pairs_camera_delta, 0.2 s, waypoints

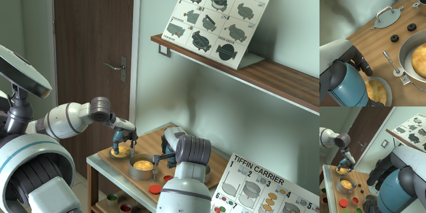R 33 163 1523, -12 60 79, -10 -80 59, 33, tips 22 31 153, 34 84 154, 9 85 154. L -157 185 2107, -5 88 47, -76 27 -59, 42, tips 21 -15 153, 22 -101 155, 8 -54 93. Base. Camera 2075, 7 -88 -47

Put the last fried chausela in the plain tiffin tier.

R: position x=+0 y=+0 z=+0 grip=+1 thumb thumb_x=+0 thumb_y=+0 thumb_z=+0 index index_x=+0 index_y=+0 index_z=+0 middle middle_x=+0 middle_y=+1 middle_z=+0 | L: position x=+6 y=+20 z=+0 rotation rx=+0.0 ry=+0.0 rz=-0.1 grip=-1 thumb thumb_x=+0 thumb_y=+0 thumb_z=+0 index index_x=-1 index_y=+0 index_z=+0 middle middle_x=+0 middle_y=+0 middle_z=+0 | base forward=+0 left=+0 turn_left=+0.0
